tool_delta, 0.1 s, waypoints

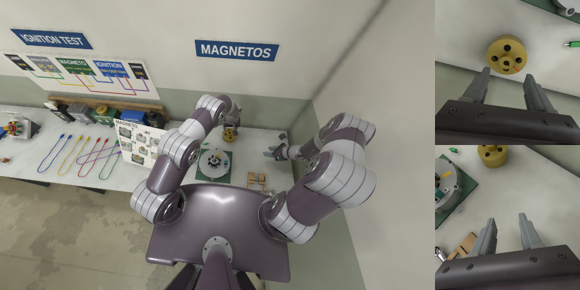R 296 754 388, -43 79 44, 72 1 69, 40. L 81 758 558, 1 97 22, -100 1 0, 60. Base. Camera 1688, 0 87 50, 100 0 0

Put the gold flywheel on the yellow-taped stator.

R501500501500499500500 L500498518497496487500 B500500500
